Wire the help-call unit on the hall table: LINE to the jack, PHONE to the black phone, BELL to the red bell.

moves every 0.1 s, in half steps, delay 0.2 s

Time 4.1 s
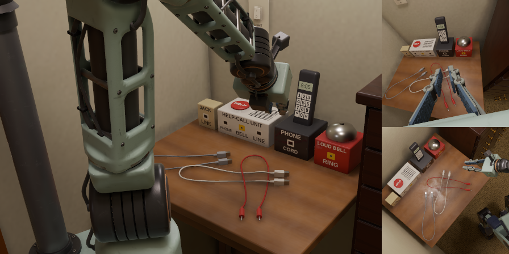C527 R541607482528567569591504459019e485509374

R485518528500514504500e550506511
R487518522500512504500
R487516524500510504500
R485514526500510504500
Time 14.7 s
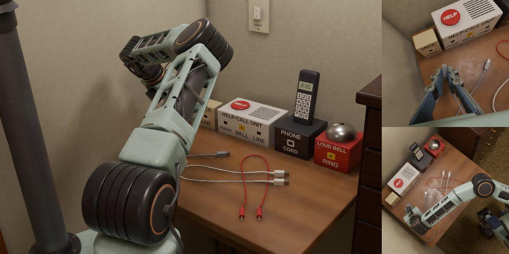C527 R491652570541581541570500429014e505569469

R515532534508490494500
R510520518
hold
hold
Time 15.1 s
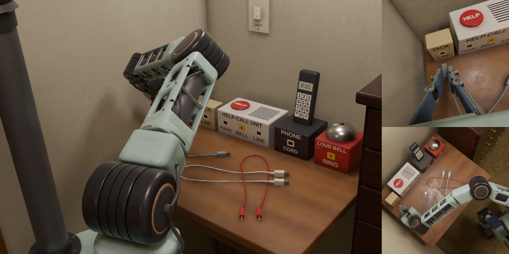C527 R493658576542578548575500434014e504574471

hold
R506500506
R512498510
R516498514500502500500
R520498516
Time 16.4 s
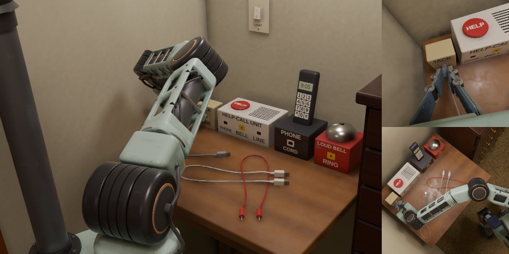C527 R499657582542578547574500433014e502578472

R508500508
hold
hold
R504500504
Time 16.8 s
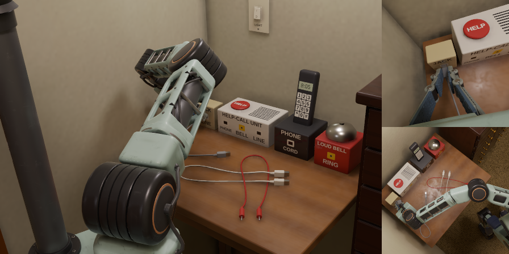C527 R500657583542578547574500433014e502579472

hold
R508500508
R510500512
R514500514
R516500518
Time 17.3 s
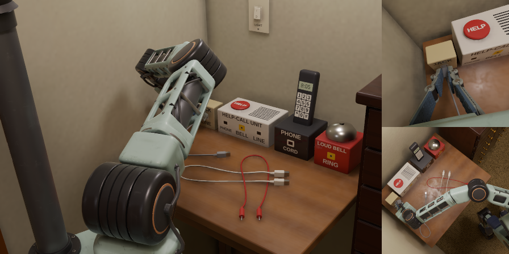C527 R500657583541578546574500433014e502579472

R518500520
R520500522
R523500523
R525498525
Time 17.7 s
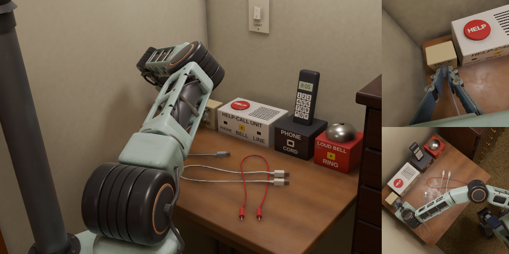C527 R500657584541579545574500433014e501581473

R525498525
R502504502500500500500
R502502502504500498500
hold
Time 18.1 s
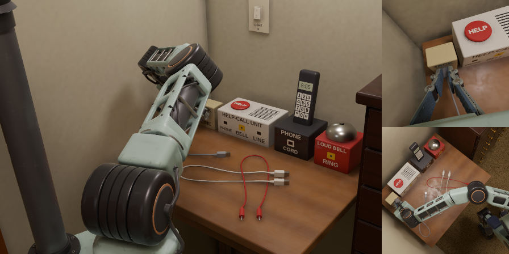C527 R501657585541580544574500433014e501581473

hold
hold
R502500502
R502500502502500498500
R500498498
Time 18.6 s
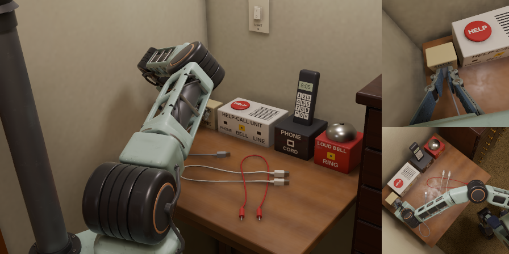C527 R501657584541579546574500433014e501580473

R498498496
R498496494502500500500
hold
hold
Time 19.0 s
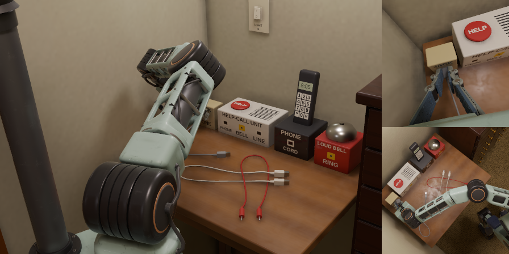C527 R501658584542578547574500433014e502580473

R498496496
R498496498498500500512
hold
hold
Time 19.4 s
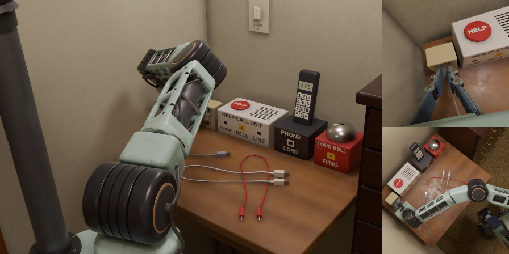C527 R501657584542578547575500433021e502580472

R500500500
R500498498
R492486488
R483468474502502500500
R475450455502504502500
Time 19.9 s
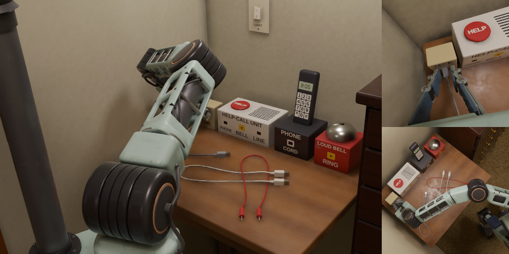C527 R500657584542578547574500433026e502578472

R473444437502508504500
R476450425506518508500
R486464420508528510492
R494480422510532512500
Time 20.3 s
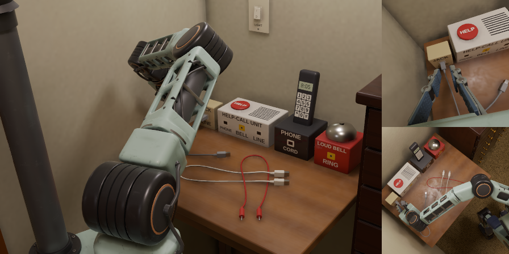C527 R494645571543577547570505429026e507564466

R500492428512532512500
R504500432512532512500
R509508436512532510500
R511516440512532510500e514490488
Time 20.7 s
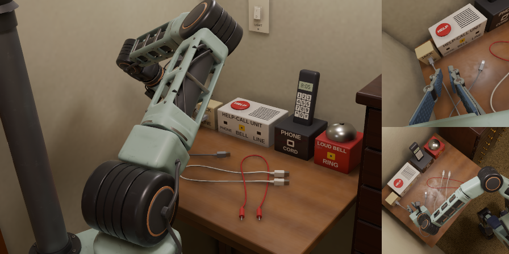C527 R494642557546577545554516417018e511555460

R513522444514532510500
R515528450514532508500
R515534452514532506500
R517542458516532504500
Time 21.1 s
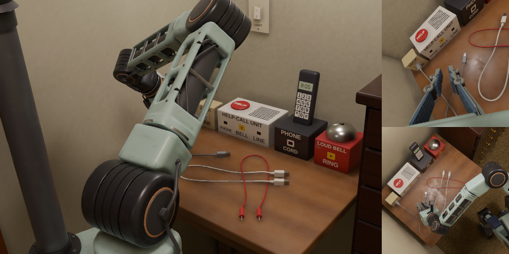C527 R497647542552575541529530409018e514553457

R519550464516530504500
R515552476512524504500
R514544488506516502500
R506526496
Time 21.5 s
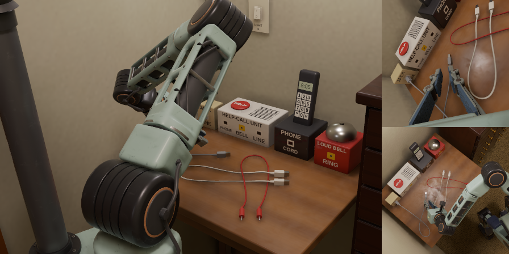C527 R500655535557572538510540409018e514557459

R502508498500502500500
hold
hold
hold
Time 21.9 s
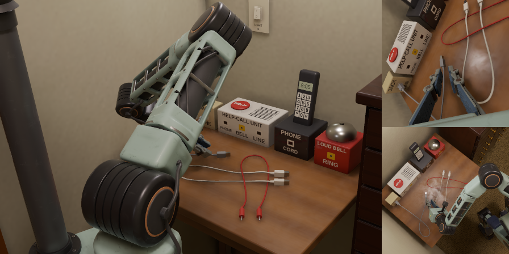C527 R502660534559572537505542409018e514559461

R504500502
R508502502500502500500
R512502502500504500500
R510502502502504500500
R510502502502504500500
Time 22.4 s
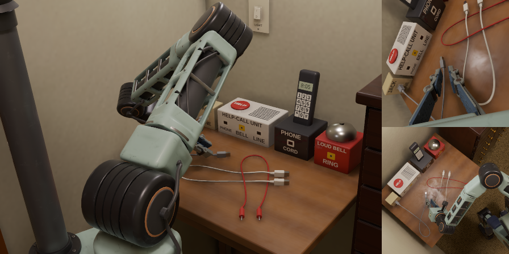C527 R503660535560572536504542409018e514560461

R510504502500504500500
R510504502500504500500
R510502502500504500500
R510502502500504500500
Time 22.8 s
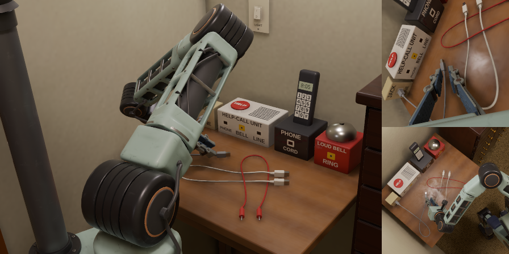C527 R505661535560572534501542409018e514560461

R510502502500504500500
R510504502500504498500
R510504502500504498500
R508504502
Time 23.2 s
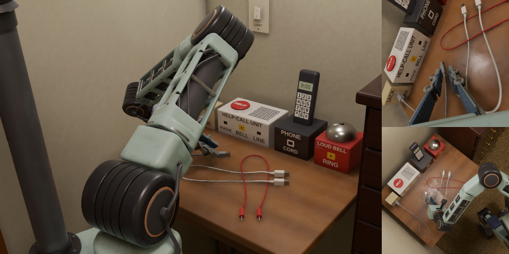C527 R507661535562572532499542409018e514561461

R508504502
R508504502
R508504504
R508506504
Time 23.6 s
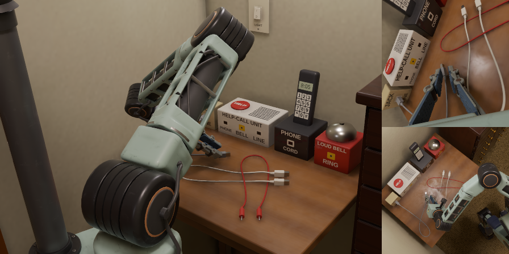C527 R509662536562571532498542409018e515562461

R506506504
R504506504e508510500
R504506504
R504506504
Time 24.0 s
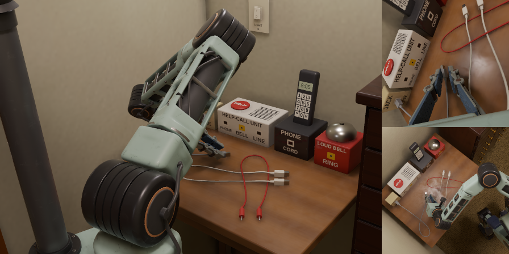C527 R511664537562572532498542409018e516563462

R502506504
R502506504
R502506504
R502506504
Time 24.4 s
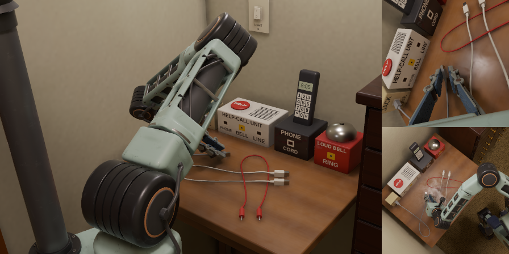C527 R511665538562571532498542409018e516565462

R502508504
R500500498
hold
hold
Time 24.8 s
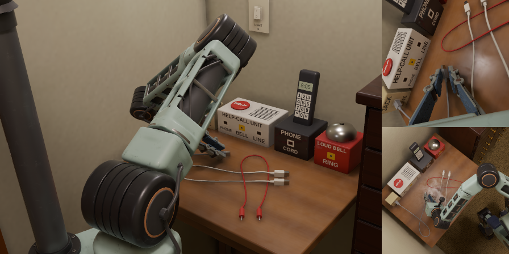C527 R511665538562571532498542409018e516565462

hold
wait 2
R500502504
R500504508
R500504510
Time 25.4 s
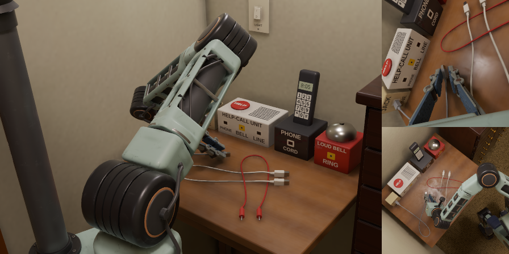C527 R511665538562571532498542409018e516565462

R500506510
R500508510498500502500
R500508508496500502500
R498508506492500500500
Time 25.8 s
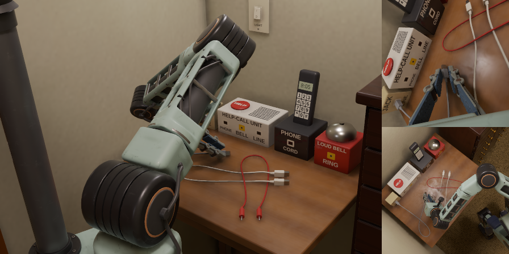C527 R511665540562571532498543410018e515566463

R498506506490500500495
hold
hold
hold
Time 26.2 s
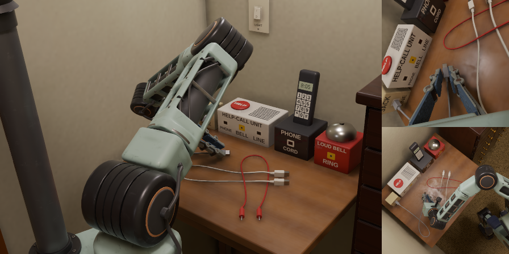C527 R511666542562573528497538407017e514568464

R500502500496500500500
R502502506484500500500
R502502512470500501500
R500504514464500501500
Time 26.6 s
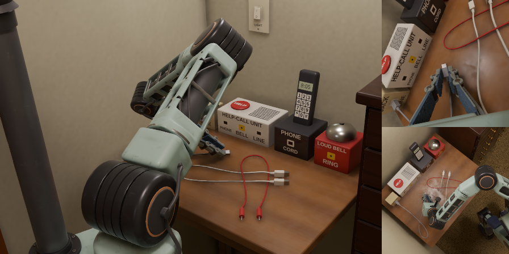C527 R511666542562574524498533406015e513568465

R500504514464500501500
R500506510468500501500
R500506508474500501500
R500506504484500500500
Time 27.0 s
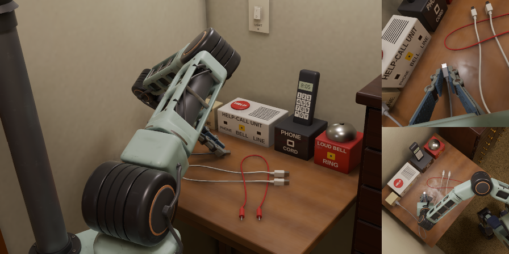C527 R512666544561579506497510401015e506576471

hold
hold
R500504500502498500493
R500504502502498500493
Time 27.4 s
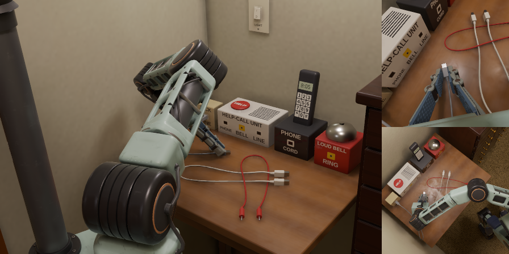C527 R512666545561579497497499400015e502579472

R500504502500500500493
hold
R500500500
R500480500
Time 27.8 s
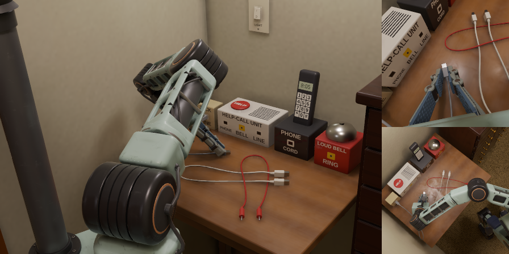C527 R511666545561579498497499400014e502579472

R502456498502498500500
R506432492502486500500
R512424484500472500500
R516434480500464500500
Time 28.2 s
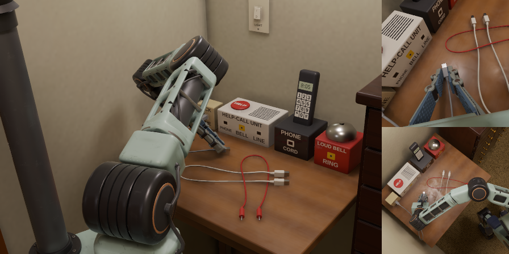C527 R512660545561579500499500400014e505572470

R516454480500464502500e553440449
R518474480498464500500
R522486484498462500500
R522494486500462500500
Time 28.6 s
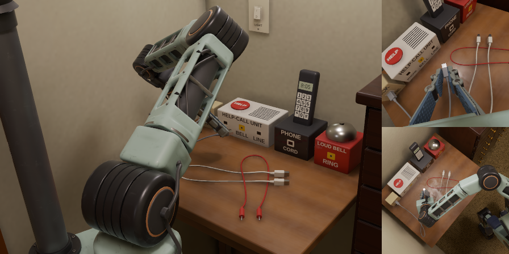C527 R515647540559579518529501404014e516558458

R524502485500464502500
R528512489498464502500
R532518497500462502500
R538532507500462500500
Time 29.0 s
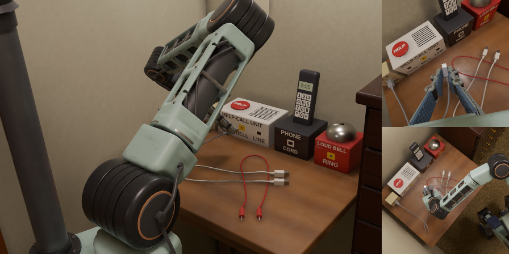C527 R521647537551579534554500416014e526551448

R542540513500464500500e549522469
R538544521500474500500
R533536523502486500500
R516520516
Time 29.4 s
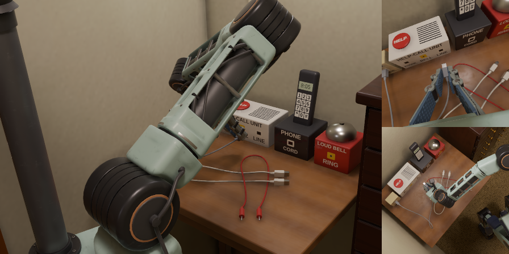C527 R529655540541579545573500432014e535555442

R506506506
R502500500500500500500
hold
hold
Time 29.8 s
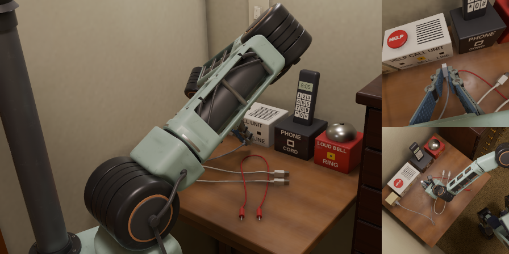C527 R531658542540579547575501434014e536557442

R504498506
R510498512
R514498518498502500500
R514496520
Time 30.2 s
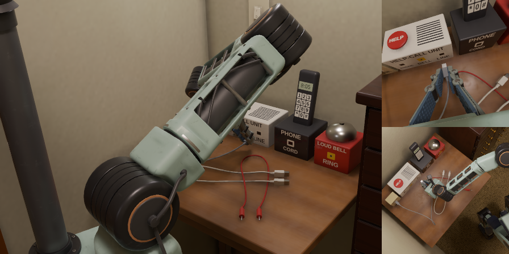C527 R533658543540579546575501434014e536558442

R514496518
R512498514
R510500512
R508500510
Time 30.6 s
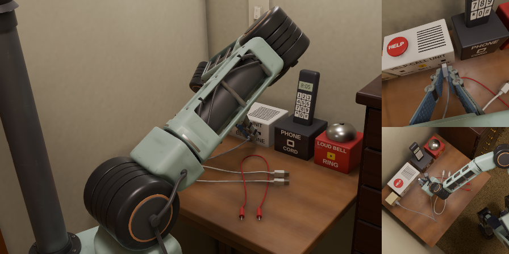C527 R536657547540579545574500433014e536559444

R508500508
R508500508
R508500508
R508500508
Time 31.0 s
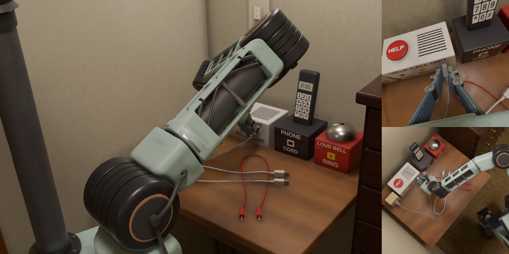C527 R537657549540579545574500433014e536560445

hold
hold
R504500504
hold
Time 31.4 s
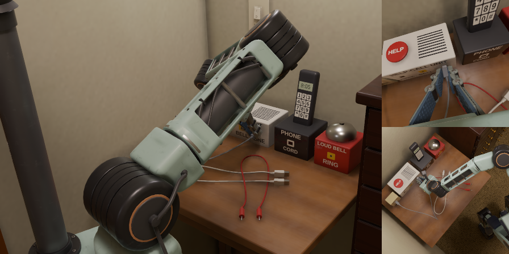C527 R538657549540580545574500433014e536561445

hold
R506500508
R510500512
R512500514
R514500516
R518500520
R520500522
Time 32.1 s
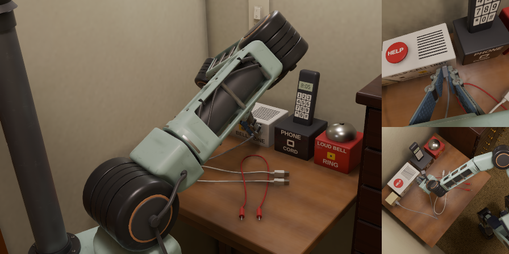C527 R538657550540580544574500433014e536561445

R520500522
R521500524
R525500527
R502504502500500500500
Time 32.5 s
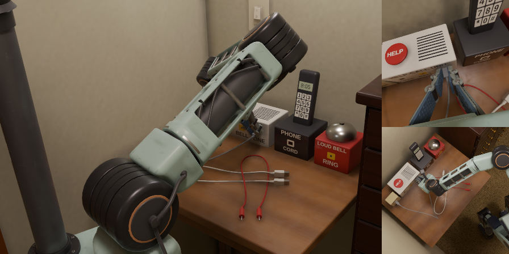C527 R539657551539581543574500433014e536562446

hold
hold
hold
hold
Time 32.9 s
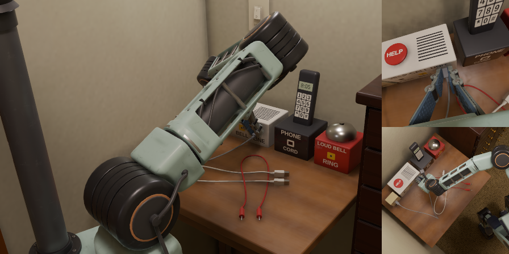C527 R539657551539581544574500433014e536562446

hold
R498504500
R496504496
hold
R496502496
hold
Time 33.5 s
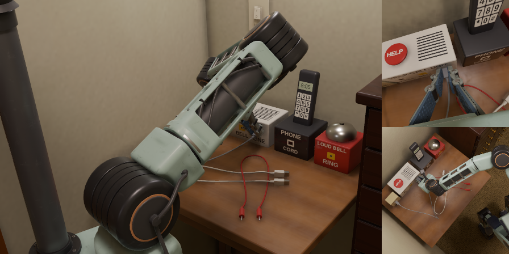C527 R539657551540580544574500433014e536561446

hold
hold
R498502498498500502512
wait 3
R498498498
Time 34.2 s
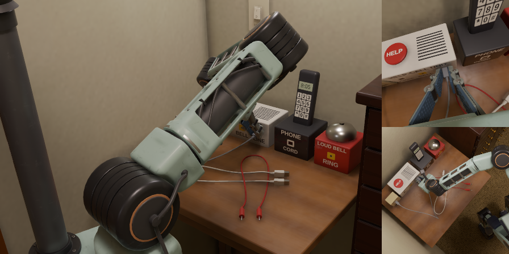C527 R539658550539581544574500433026e536562446

R490484488
R481466476
R473448459498506496500
R469442447496514494500
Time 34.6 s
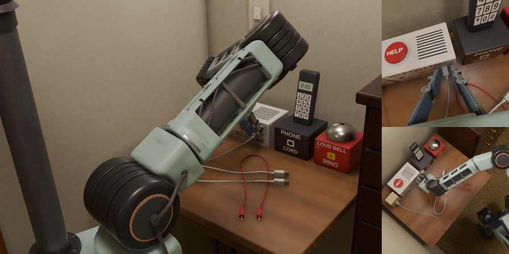C527 R537654548539581544574500433026e535558444

R473452447492524492500
R483466452490532490492
R491482462488534490500
R495490464488536490500
